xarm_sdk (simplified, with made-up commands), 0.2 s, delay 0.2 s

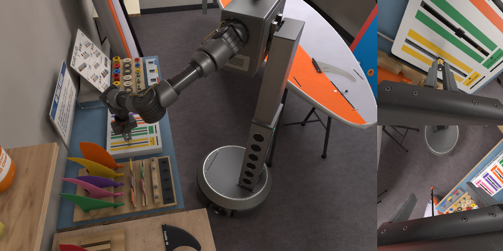R 303 -96 507, 0 0 -100, 0 100 0, 110. L 435 531 75, -1 0 -100, -52 -85 1, 13. Base. Camera -260 1163 1105, 33 -60 -73, -88 -47 -1
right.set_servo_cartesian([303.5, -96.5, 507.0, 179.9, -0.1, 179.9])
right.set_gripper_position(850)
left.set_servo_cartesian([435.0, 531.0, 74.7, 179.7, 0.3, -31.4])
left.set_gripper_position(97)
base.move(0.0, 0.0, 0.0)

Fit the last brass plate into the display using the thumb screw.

right.set_servo_cartesian([302.0, -95.8, 507.4, 179.9, 0.0, 179.9])
left.set_servo_cartesian([434.4, 531.6, 70.8, 179.7, 0.0, -31.4])
left.set_gripper_position(0)
base.move(0.1, 0.0, 0.0)
